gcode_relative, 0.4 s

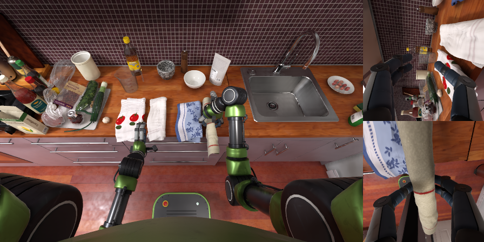R 482 -148 1033, 2 -7 -100, 0 -100 7, 33, tips 0 -26 145, 12 23 147, -12 25 147. L 460 194 1032, 100 0 -8, -8 0 -100, 45, tips 0 32 145, 12 -30 147, -12 -30 147. Base. Head 0 60. Camera 98 0 1736, 50 0 -87, 0 -100 0

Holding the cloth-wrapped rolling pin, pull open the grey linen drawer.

T1 G91 G1 X0.0 Y0.0 Z0.0 A0.0 B0.0 C0.0 S18.3
T2 G91 G1 X0.0 Y0.0 Z0.0 A0.0 B0.0 C0.0 S44.3
M100 (base) -9.4 8.1 -0.1
